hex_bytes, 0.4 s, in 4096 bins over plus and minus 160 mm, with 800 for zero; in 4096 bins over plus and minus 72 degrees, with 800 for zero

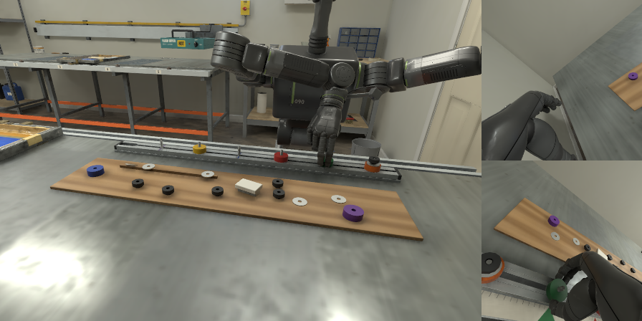R 236 308 679, 0 100 0, -43 0 -90, 31, tips 15 21 124, 24 68 125, 7 67 125, -10 42 56, -22 41 51. L 563 4 580, 0 100 0, 20 0 98, 96, tips 15 12 123, 21 -106 124, 4 -106 125, -13 -107 122, -28 -104 102. Base. Camera 337, 1 42 91, 100 -2 0

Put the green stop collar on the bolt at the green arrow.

7FB8037DA8017FD78D9B97FB7A980980784B80880084A808800800800800800800800800800800800800000800800800800800800800800800800800800800800800800800800
